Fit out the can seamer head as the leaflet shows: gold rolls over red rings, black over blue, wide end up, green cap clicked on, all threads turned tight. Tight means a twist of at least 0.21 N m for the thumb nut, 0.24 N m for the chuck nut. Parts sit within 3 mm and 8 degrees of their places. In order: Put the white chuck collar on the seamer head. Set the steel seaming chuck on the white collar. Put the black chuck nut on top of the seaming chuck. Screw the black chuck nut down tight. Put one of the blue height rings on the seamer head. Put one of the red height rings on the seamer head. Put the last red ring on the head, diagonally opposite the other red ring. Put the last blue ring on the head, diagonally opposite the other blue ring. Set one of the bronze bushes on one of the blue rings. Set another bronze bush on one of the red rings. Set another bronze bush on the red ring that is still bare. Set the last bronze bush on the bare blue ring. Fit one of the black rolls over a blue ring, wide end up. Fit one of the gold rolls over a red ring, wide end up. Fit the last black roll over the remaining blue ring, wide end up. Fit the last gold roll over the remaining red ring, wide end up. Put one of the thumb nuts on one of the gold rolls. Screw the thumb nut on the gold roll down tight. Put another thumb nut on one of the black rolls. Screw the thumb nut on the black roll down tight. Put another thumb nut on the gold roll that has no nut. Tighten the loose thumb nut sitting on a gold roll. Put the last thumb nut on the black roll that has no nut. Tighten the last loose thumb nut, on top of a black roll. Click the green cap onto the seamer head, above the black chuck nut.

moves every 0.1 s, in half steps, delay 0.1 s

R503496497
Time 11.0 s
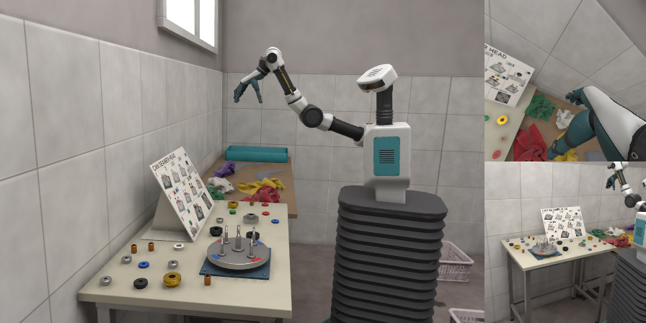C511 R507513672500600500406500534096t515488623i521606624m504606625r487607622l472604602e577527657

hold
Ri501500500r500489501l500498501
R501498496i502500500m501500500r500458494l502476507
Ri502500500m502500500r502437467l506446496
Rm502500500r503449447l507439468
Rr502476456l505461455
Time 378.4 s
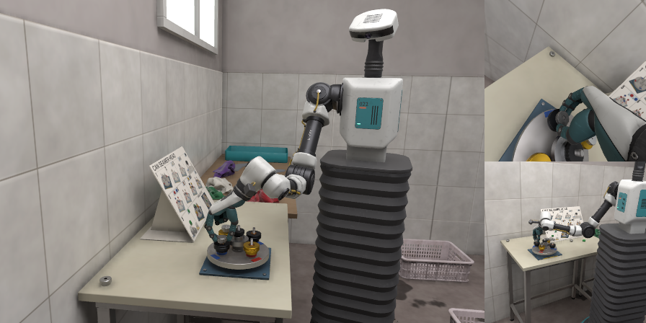C511 R488606503501600499402501521023t514528624i523566625m507565625r490542556l478541551e553576564

R502492499501540502500t501504500i500499500m500498500r500501500
R500488500500452500500t500499500i500501500m500501500r500499500
R501486502498396501500t501497500i500503500m500503500r500499500
R501484502498378501500t501496499i500505500m500504499
R504488502500374503500i500503500
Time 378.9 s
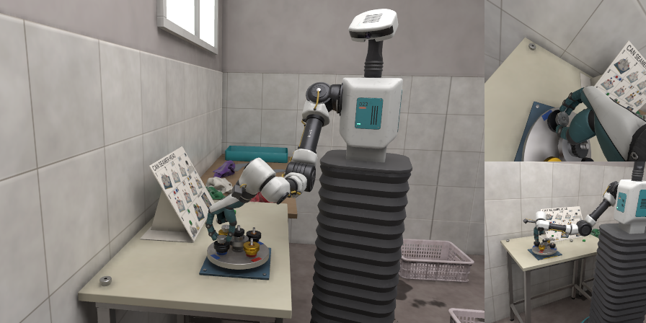C511 R487605503501600500402501519028t514525624i523568625m507568625r490541556l478541551e553577567

R501492502498372501500t500497500i500502500m500503500r500500502l500499501
R503494500498374501500i500501500
R503494500498380501500r500499506l500498505
R504494502497384500500t501500500r500499504l500499504
R504496502499386498500m500501500
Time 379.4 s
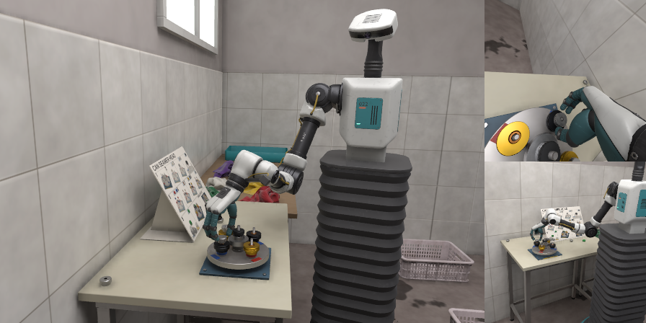C511 R487604503500600501429500429034t514521624i523571625m506571625r490541559l478540553e544581585

R503496500499388498500i500501500r500500502l501500502
R502494499499392498500
R500494500499394498500t500503500i500497500m500497500r500500504l501500503
R500496500497394497500t500504500m500496500
R501500502497394497500t500504500i500496500m500496500l500500502
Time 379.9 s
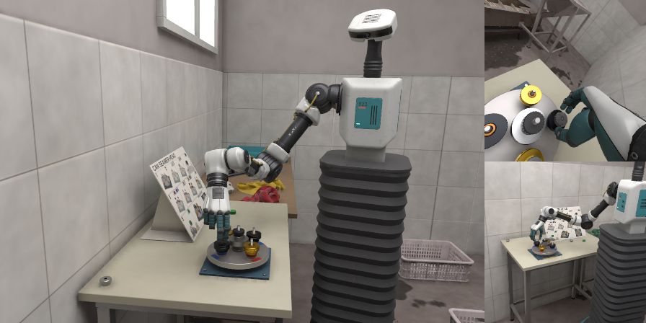C511 R487604503499600501518501402034t515522624i523571625m506571625r490540564l479539558e525571591

R501500502499400498500t500504500i500496500m500496500
R503500500499414498500t500503500i500496500m500496500
R503502500500424500500t500503500i500501500m500501500
R501502502500430500500i500499500m500500499
R504500502500452500500t500506499i499497499m500498499r500500498l500500498
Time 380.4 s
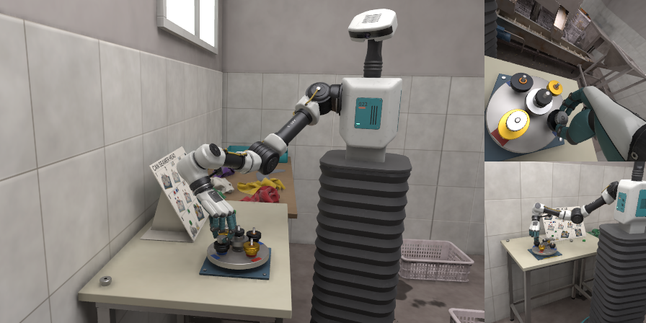C511 R487606503500600500584500445025t515527624i524568625m506566625r490540566l479539560e521558569

R506496501500478500500t501509497i499493498m500494498r500500497
Rt500510497m500495499l501500497
Rt500510497i500494499m500495499r500500497
Rr500500497l501501498
R503496503500512500500l500500498
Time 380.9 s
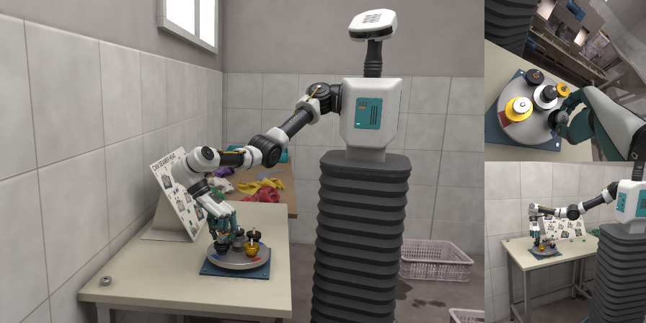C511 R487606503500600500594500465023t516528624i524566625m506566625r491540562l479539556e521551561

R503496503501538502500r500500497l500500498
R503496503501560502500
R504494505500570500500r500500497l500501498
R503496503500582500500
R504496502500594500500
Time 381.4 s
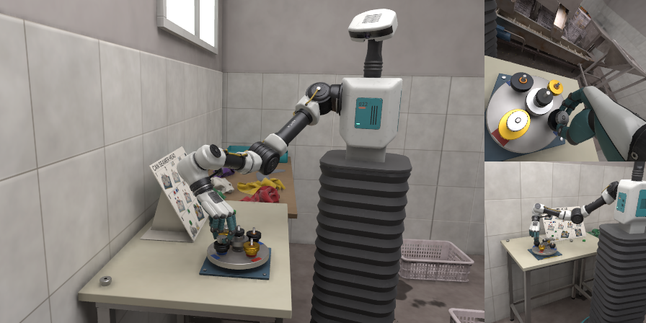C511 R487606503500600500576500434023t514528624i524566625m507566625r491540559l479540554e521561574

R504496502498604501500t503510498r499501499l500501498
R504496502498606501500
R503496500498608501500
R503498500500606500500r500501499
R503498500500610500500
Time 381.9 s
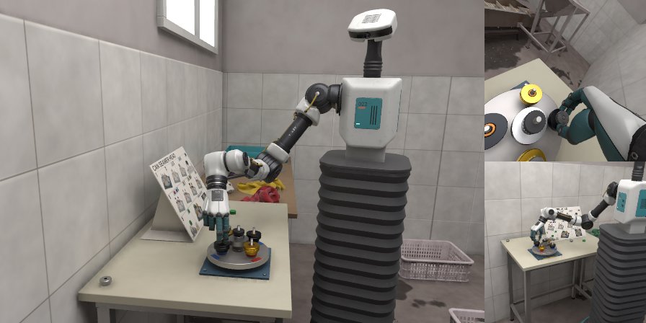C511 R487606503500600500498500400023t514528624i524566625m507566625r490541557l478541551e527573593

R502498499501612502500
R502498499503616503500t503510498r500502499
R502498499503618503500
R502498499501624502500
R502498499503626500500
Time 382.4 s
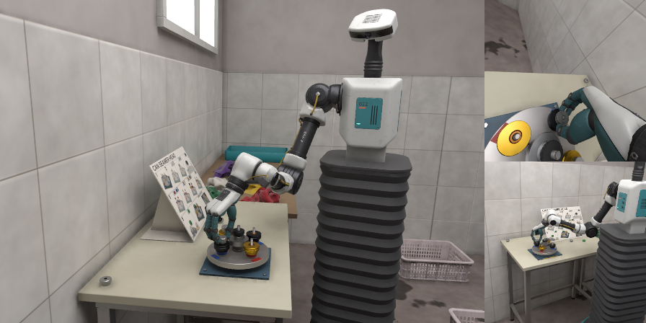C511 R487606503501600499415500447023t515528624i524566625m507565625r490543556l478541551e548582582

R502498499503626500500
R502498499504626502500
R502498499504624502500
R500494500503582500500t502506499i499498500m500498500
R500490500503494500500t501501500i500501500m500499500
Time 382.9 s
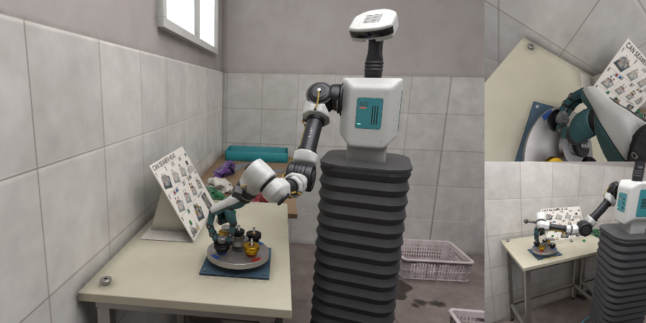C511 R487606503500600499414501551023t514527624i524565625m506565625r490543556l478541551e552571557

R501486502502418499500t501498500i500502500m500502500
R503484503500382500500t501496500i500504500m500504500
R503484503501374502500t500496500i500505500m500505500
R504490502501372502500m500503500
R503494500501374502500m500502500r500499502l501498502
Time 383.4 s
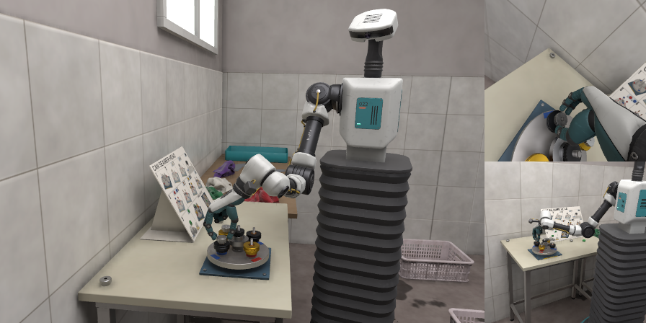C511 R487604503501600500400501497031t515523625i524569625m506569625r490543556l478541551e553578569

R503498500498378501500i500501500r500498506l500498505
R503496500498380501500i500501500m500501500r500498504l500498505
R504496502499384498500r500497504
R503496500499386498500r500499505
R501496502499390498500l501500502
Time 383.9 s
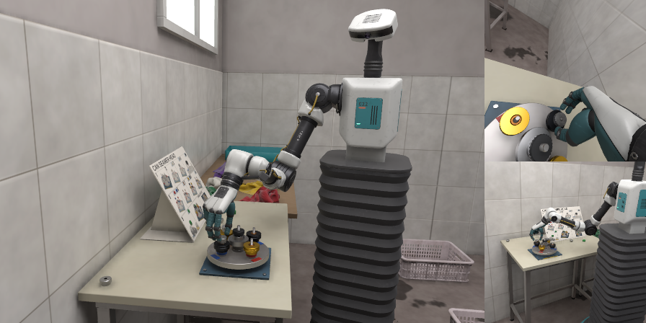C511 R487604503500600501453500412035t515521625i524572625m506571625r490541561l478539556e537579590

R500496500499392498500
R501496502499392498500t500506500i500496500m500495500r500500502l500500503
R500498500499394498500l500500502
R500500500499394498500t500506500i500495500m500495500
R502502499499406498500t500505500i500495500m500499500
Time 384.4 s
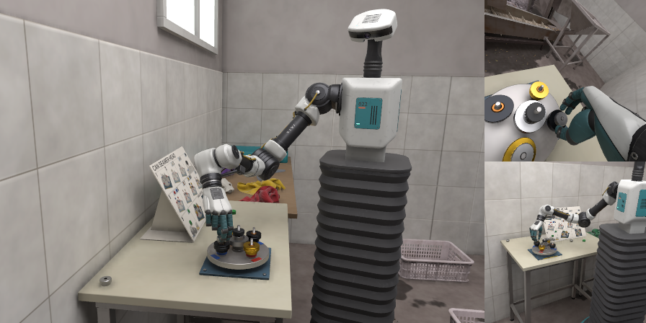C511 R487604503499600500544501410028t515525625i524569625m506568625r490540566l479539559e522567586

R503504500499420498500t500502500i499500500
R503504503500426500500t500506498i499498499m500498499r500500499l500500499
R503500503500450500500t501510497i499496499m500495498r500500497l501500497
R504498502501502502500t501511497i500494499
R504498502501550502500r500500497l501501497
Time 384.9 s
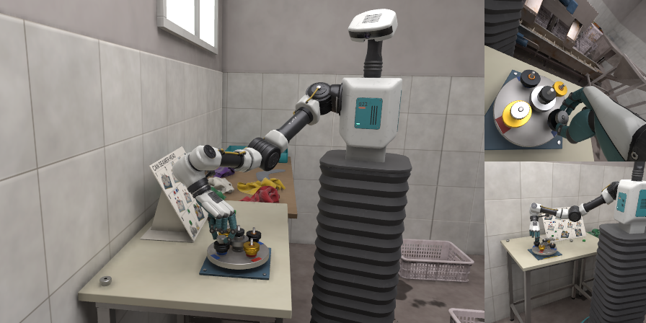C511 R487606503501600500591499458024t515528624i523568625m506567625r490540565l479539558e521554564

R504498505500572500500t500510497r500500497l501500497
R504498505500586500500t501511497m500495499r500500497l500500498
R504498502500598500500r500500497l500500498
R506498501500606500500r500500497l500500498
R504498499500608500500m499494498l500501498
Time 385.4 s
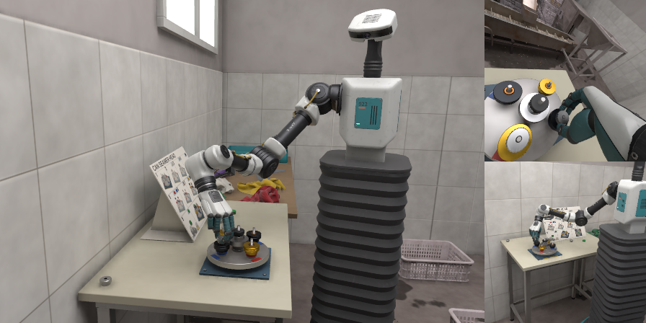C511 R487606503500600501542501409022t514529624i524567625m507567625r491540560l479539554e523569588

R504498499498610501500
R504498499498610501500t503510497r499501498l500501499
R504498499498610501500
R503498497500612500500
R503498497501616502500m500495499r500502499l500501499
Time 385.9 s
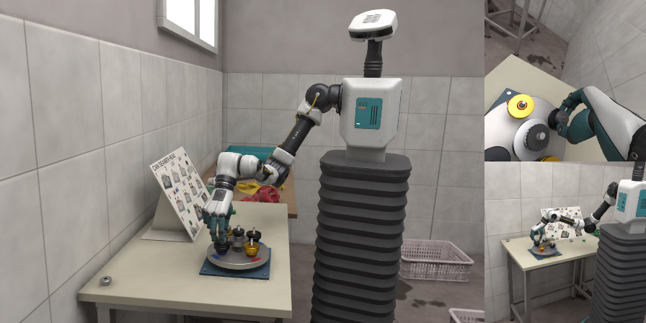C511 R487606503501600500460500408022t514529624i524567625m506566625r490540557l479540552e535578592

R502498499501622502500
R502498499501626502500
R500498497501628502500
R500498497503628503500
R500498497503626503500
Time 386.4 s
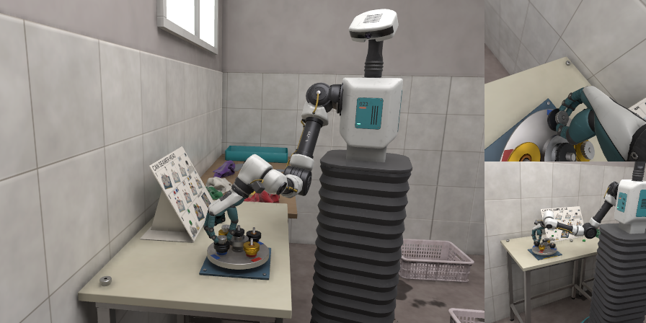C511 R488606503501600500400501501022t514528624i524566625m506565625r490542556l478541551e553577566

R500498500501624502500
R500496500501600502500
R500496500501554502500
hold
Rt504512498i499496499m500497499r500501499
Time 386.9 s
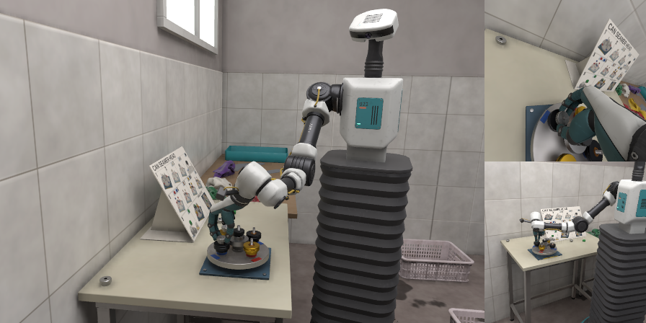C511 R487606503501600501428500570022t513528624i524565625m506565625r490542556l478541551e550565552

hold
R500496500498494501500t503509498i499497499
R500494500498456501500t501503499i500499500m500499500
R500488500498414501500t500499500i500501500m500501500r500499501
R501486502498386501500t499497500i500503500m500503500
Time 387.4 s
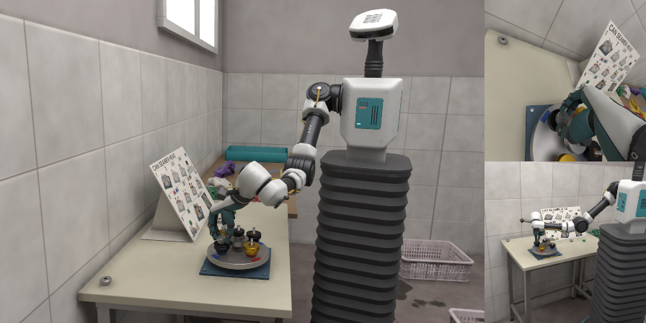C511 R488606503501600501421500562023t514527624i524566625m506565625r490543556l478541551e551567554

R501484502498376501500t499495500i500505500m500505500
R503488503498374501500
R503492503498374501500t500498500m500503500r500499502l500499501
R504496502497376500500t501499500r500499504l501497503
R503496500497382500500l500498505
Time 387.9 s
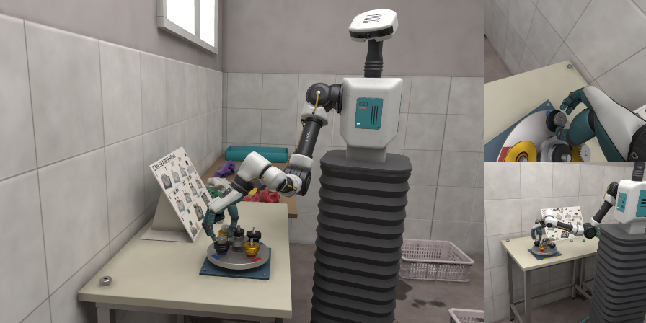C511 R487604503500600501407501462034t513522624i524571625m506571626r490542557l478541551e550581577

R503494500497384500500t501500500m501501500r500499506
R503494500497388500500t501500500l500500502
R503496500499388498500r500500504l501500502
R503496500497392497500r500500502
R503494500497394497500t500505500i500495500m500495500r500500502l500500503
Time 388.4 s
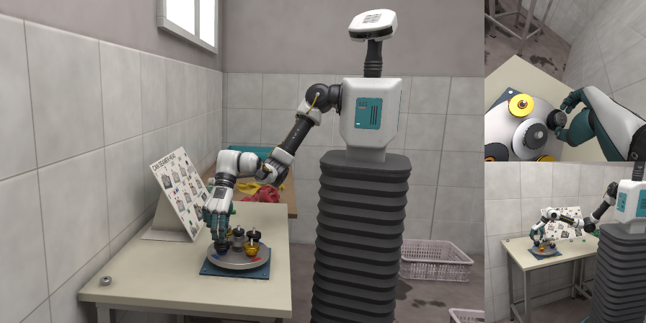C511 R487604503499600501483501401035t515522624i524571625m507572625r490540564l478539556e530575592

R501496502499394498500
R500500500499394498500i500495500m500495500l500500502
R502502499500402497500t500504500i500496500m500495500
R503502500500416497500t500499500i500499500m500499500
R504502502500426500500t501504499i499497499m500498499r500500499l500500499
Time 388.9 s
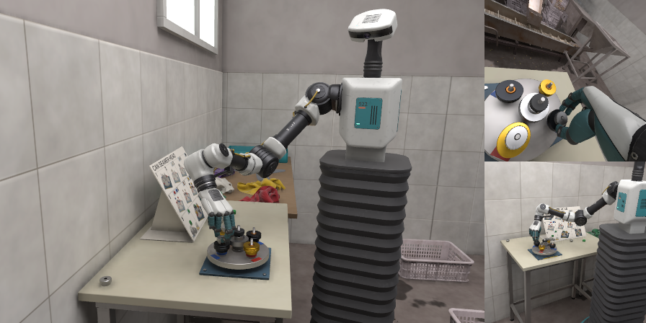C511 R487605503500600500567500426025t515526624i524567626m507567626r490540566l479539559e521563578

R503502503498436501500t501509497i499495498m500498498r500500497l501500498
R503500503500480500500t501511497i499494498m500495498l501500497
R503498503500534500500r500500497
R503498503501566502500t500510498r500500497l501500497
R503498503500580500500r500500497
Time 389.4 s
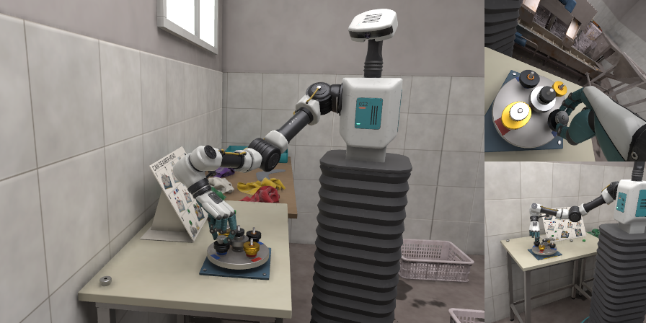C511 R487606503500600500582500443023t515528624i524566625m507566625r491540563l479539557e521560572

R504498502500594500500r500500497l500500498
R504498502500604500500r500500497l500500498
R506498501500608500500
R504498499498608501500m499494498r499501497l500501498
R504498499498610501500
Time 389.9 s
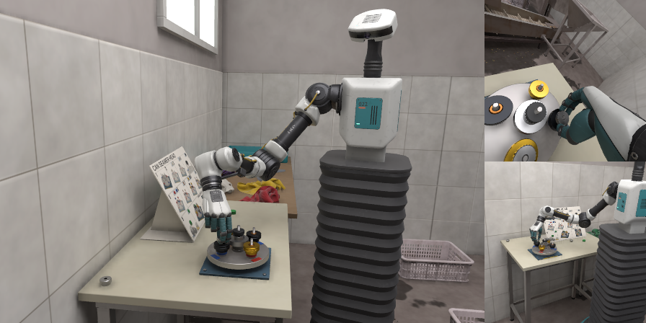C511 R487606503500600501513501401023t513528624i524566625m507566625r491540559l479539553e527573592

R504498499498610501500
R502498499498612501500t504509498r500501499l500501499
R502498499500616503500
R502498499501620502500t507509498r500502499l500501499
R506498498500622500500i498494499m500497499l500501499
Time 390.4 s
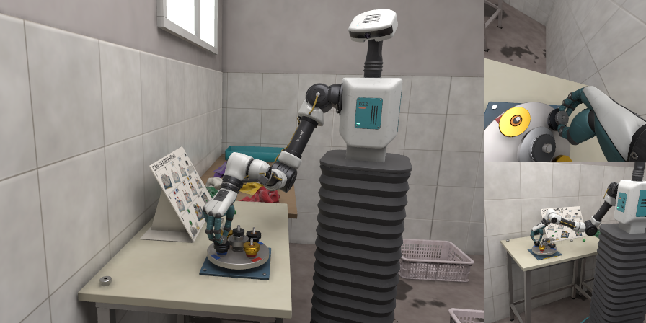C511 R487606503500600500426501433021t510529623i524566625m506564624r490541557l478541551e546581583

R505498496498626501500t510509498
R503496495500628503500
R503496495501630502500
R502494493501626502500
R500492497503606503500t506507499i499496499m500499500
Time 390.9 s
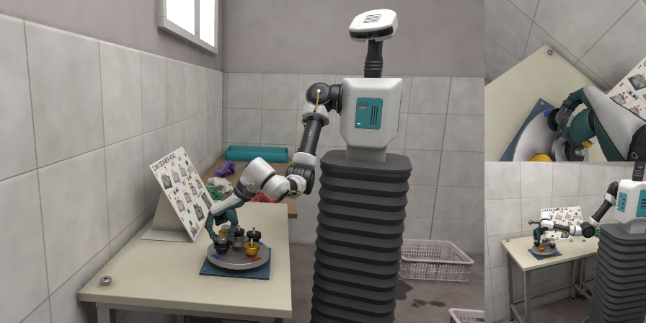C511 R488607503501600500403501524022t512528624i524566625m506564624r490542556l478542551e553575564

R501488502503528503500t500502500i500499500
R503484503500448500500t497499500i500502500m500498499
R504482505497406500500t496497500i500504500m500500499
R504484505498398501500t497496499i500505500m500503499
R504490502500398503500
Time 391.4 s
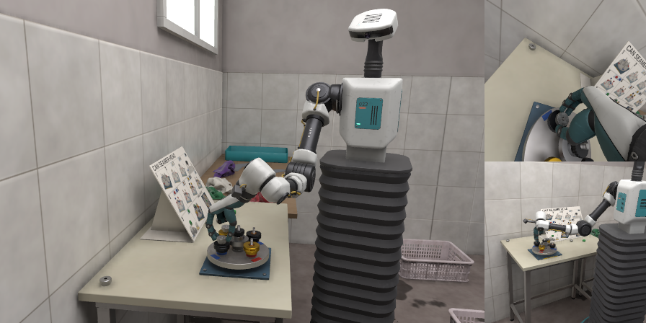C511 R487605503501600500403501523027t513525624i523568625m506566625r490542556l478542551e554576566

R502496499498396501500t502505500i500495500m500496501r500498510l501497509
R502502499500398500500t503504501i500495500m500497501
R501504502500396500500t502504501i500495500m500496501
R503508500499396498500t501500500i500499500m500499500
R503508500497406500500t500506499i500497499m500497499r500500499l500501500
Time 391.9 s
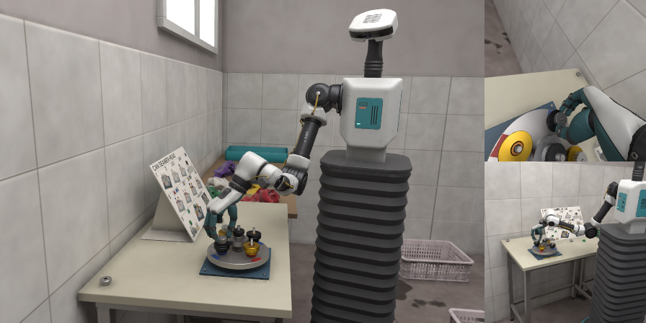C511 R487605503500600501422500438025t515526625i524566626m506565626r490540566l479539559e544581585

R504504502497442500500t500510497i499495498m500496498r500500497l500500498
Rt499512497m500495498l501500497
R504498499499496498500i499494499r500500497l501501497
Rr500500497l501501497
Rt498510497
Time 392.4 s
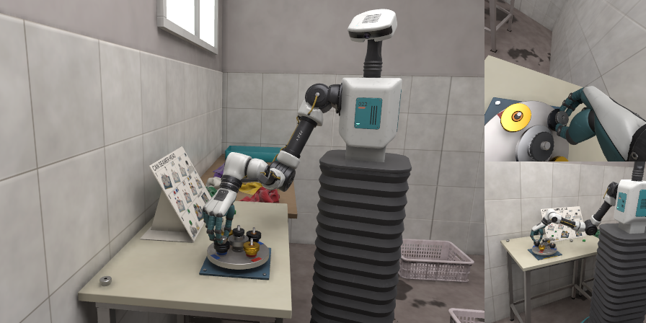C511 R487606503499600500448500415023t516527624i523566625m506565625r490540563l479539557e539580590

R503500500502528499500r500500497l500500498
R503500500502572499500
R504500499502604499500r500501497l500500498
R503500500501618502500
R501498502501596502500
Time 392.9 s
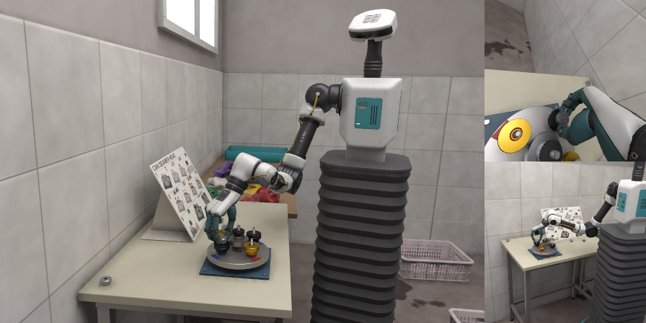C511 R488606503501600500419500442022t511528623i524565626m506566625r490541559l479540554e547582583

R503498503501552502500t507509499m500493498r499501498l500501499
hold
Rt510508499i499495498l500501499
hold
Rt510509498m500496498r500501499l500501499
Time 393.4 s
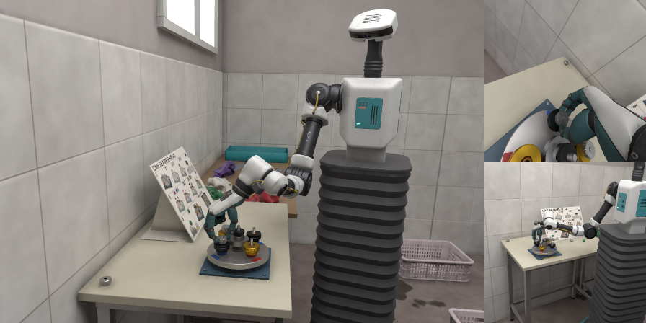C511 R487606503500600500402500482021t508529623i524565626m506564625r490542556l478541552e553580574

hold
Rt511509498
hold
R503496497
hold
R503496497500504500500
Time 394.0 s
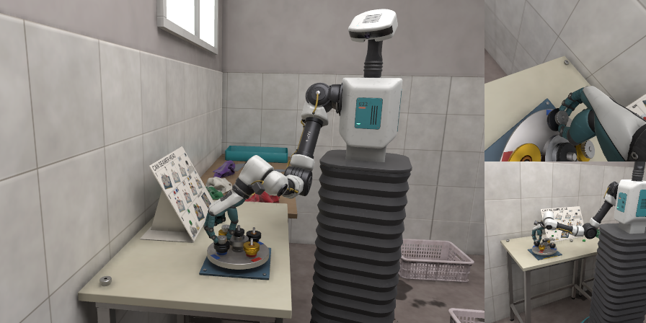C511 R487606503500600500402500481021t510529623i524566625m506565625r490543556l478542551e553580573

R503496497500516500500
R503496497498526501500
R503496497498520501500t511509498i498493498m499495498
hold
hold
